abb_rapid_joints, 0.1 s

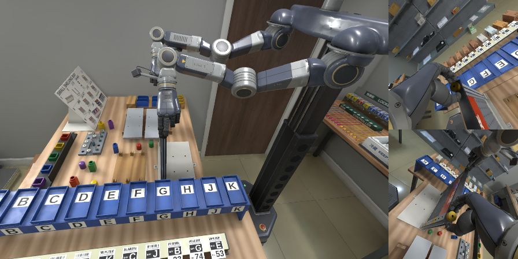R joints -7 78 53 25 -15 -101 -99, 646 -129 1191, 0 0 -100, -1 100 0, 32, tips 15 24 124, 24 70 125, 6 71 125, -10 41 66, -21 40 59. L joints -23 71 33 34 -70 -101 88, 645 190 1191, 0 0 -100, 0 -100 0, 32, tips 15 -23 124, 23 -71 126, 7 -70 125, -10 -40 66, -22 -39 60. Torso joints 821. Base. Camera 657 729 1610, -18 -77 -61, -98 15 10
T_ROB_R: MoveAbsJ [-6.9,78.4,53.1,24.9,-15.3,-100.6,-98.7], vmax, fine, tool0;
T_ROB_R: g_MoveTo 31.8;
T_ROB_R: Set_thumb [15.3,23.7,124.3];
T_ROB_R: Set_index [24.3,70.4,125.5];
T_ROB_R: Set_middle [6.4,70.6,125.2];
T_ROB_R: Set_ring [-9.9,40.5,65.8];
T_ROB_R: Set_little [-21.1,39.5,59.1];
T_ROB_L: MoveAbsJ [-22.9,71.4,33.1,33.9,-69.6,-101.1,87.8], vmax, fine, tool0;
T_ROB_L: g_MoveTo 32.0;
T_ROB_L: Set_thumb [15.1,-23.3,124.3];
T_ROB_L: Set_index [23.3,-70.6,125.7];
T_ROB_L: Set_middle [6.7,-70.0,125.1];
T_ROB_L: Set_ring [-10.2,-39.8,66.0];
T_ROB_L: Set_little [-21.7,-38.7,59.7];
Set_torso [820.7];
Set_base [0.0,0.0,0.0];

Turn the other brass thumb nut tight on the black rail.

T_ROB_R: MoveAbsJ [-6.9,78.4,53.1,24.7,-15.3,-100.3,-98.6], vmax, fine, tool0;
T_ROB_R: g_MoveTo 32.0;
T_ROB_R: Set_thumb [15.4,23.6,124.4];
T_ROB_R: Set_index [24.2,70.5,125.5];
T_ROB_R: Set_middle [6.7,69.8,125.1];
T_ROB_R: Set_little [-21.7,39.6,58.7];
T_ROB_L: MoveAbsJ [-22.6,71.5,33.1,33.5,-69.5,-100.8,87.9], vmax, fine, tool0;
T_ROB_L: Set_thumb [14.4,-23.1,124.3];
T_ROB_L: Set_index [23.3,-70.5,125.7];
T_ROB_L: Set_ring [-10.3,-39.7,65.8];
T_ROB_L: Set_little [-21.4,-38.6,59.8];
Set_base [0.0,0.1,0.0];
